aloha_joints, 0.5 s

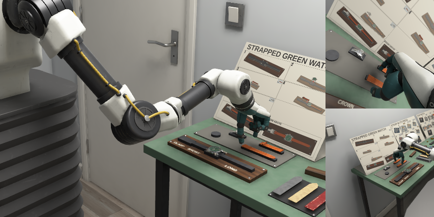R joints 17 33 86 29 -65 6, 526 -453 52, 1 0 -100, 99 -13 1, 32, tips 15 14 124, 15 79 125, 7 43 74, -10 40 65, -22 39 59. Torso joints 415. Base. Camera -595 -1066 631, 71 61 -37, 66 -75 2
[0.293, 0.578, 1.504, 0.508, -1.142, 0.098, 0.34, 0.015, 0.014, 0.124, 0.015, 0.079, 0.125, 0.007, 0.043, 0.074, -0.010, 0.040, 0.065, -0.022, 0.039, 0.059, 0.415, 0.000, 0.000, 0.000]

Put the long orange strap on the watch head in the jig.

[0.302, 0.571, 1.469, 0.524, -1.113, 0.043, 0.34, 0.015, 0.014, 0.124, 0.015, 0.079, 0.125, 0.007, 0.043, 0.074, -0.010, 0.041, 0.065, -0.021, 0.039, 0.060, 0.415, 0.000, 0.000, 0.000]
